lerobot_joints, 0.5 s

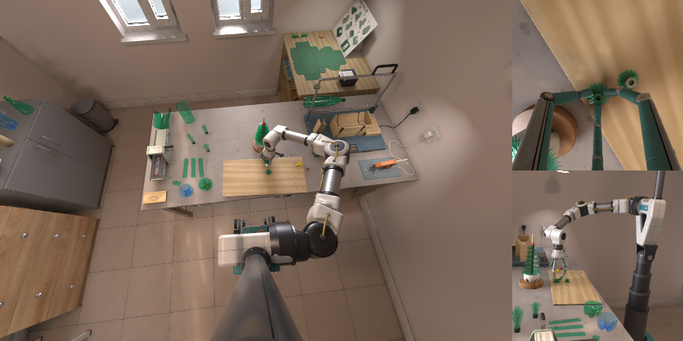R joints 83 32 -112 78 -92 63 106, 552 -127 30, 0 0 -100, -53 85 0, 25, tips 0 -19 199, 16 9 199, -17 10 199. Torso joints 416. Base. Camera 44 -11 1155, 37 -2 -93, -7 -100 0
{"j1.pos": 82.6, "j2.pos": 31.9, "j3.pos": -111.8, "j4.pos": 77.8, "j5.pos": -91.9, "j6.pos": 63.3, "j7.pos": 105.9, "grip.pos": 15, "thumb_x.pos": 0.0, "thumb_y.pos": -18.9, "thumb_z.pos": 199.0, "index_x.pos": 16.2, "index_y.pos": 9.3, "index_z.pos": 199.3, "middle_x.pos": -17.0, "middle_y.pos": 10.1, "middle_z.pos": 199.1, "t1.pos": 415.5, "forward.pos": 0.0, "left.pos": 0.0, "turn_left.pos": 0.0}

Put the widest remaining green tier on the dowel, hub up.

{"j1.pos": 82.6, "j2.pos": 31.9, "j3.pos": -111.8, "j4.pos": 77.9, "j5.pos": -92.0, "j6.pos": 63.3, "j7.pos": 105.9, "grip.pos": 3, "thumb_x.pos": 0.0, "thumb_y.pos": -13.2, "thumb_z.pos": 199.0, "index_x.pos": 12.4, "index_y.pos": 7.3, "index_z.pos": 199.8, "middle_x.pos": -14.6, "middle_y.pos": 8.1, "middle_z.pos": 199.1, "t1.pos": 415.5, "forward.pos": 0.0, "left.pos": 0.1, "turn_left.pos": 0.0}
